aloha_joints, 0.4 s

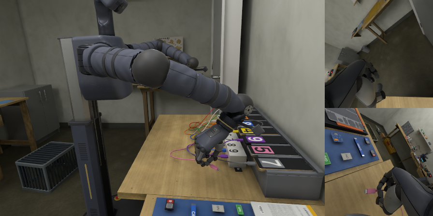R joints 86 46 -113 77 -74 101 0, 457 -348 60, -8 17 -98, -90 -43 0, 0, tips 13 40 106, 19 51 108, 7 43 68, -10 41 62, -21 40 56. L joints 110 64 -127 111 -96 107 -28, 387 414 149, -18 -6 -98, 35 -94 0, 6, tips 18 -32 106, 18 -62 108, 6 -44 74, -10 -40 66, -22 -39 60. Torso joints 709. Base. Camera 388 -951 432, -11 96 -28, 99 9 -5
[1.913, 1.110, -2.214, 1.944, -1.670, 1.869, -0.497, 0.06, 0.018, -0.032, 0.106, 0.018, -0.062, 0.108, 0.006, -0.044, 0.074, -0.010, -0.040, 0.066, -0.022, -0.039, 0.060, 1.509, 0.804, -1.975, 1.349, -1.298, 1.761, 0.001, 0.00, 0.013, 0.040, 0.106, 0.019, 0.051, 0.108, 0.007, 0.043, 0.068, -0.010, 0.041, 0.062, -0.021, 0.040, 0.056, 0.709, 0.000, 0.000, 0.000]

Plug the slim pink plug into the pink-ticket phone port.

[1.925, 1.114, -2.211, 1.947, -1.664, 1.880, -0.500, 0.06, 0.018, -0.031, 0.106, 0.018, -0.062, 0.108, 0.006, -0.043, 0.075, -0.010, -0.040, 0.066, -0.021, -0.039, 0.060, 1.608, 0.723, -2.041, 1.454, -1.437, 1.798, -0.243, 0.00, 0.019, 0.048, 0.102, 0.021, 0.044, 0.103, 0.007, 0.044, 0.067, -0.010, 0.042, 0.060, -0.021, 0.040, 0.055, 0.704, 0.000, 0.000, 0.000]
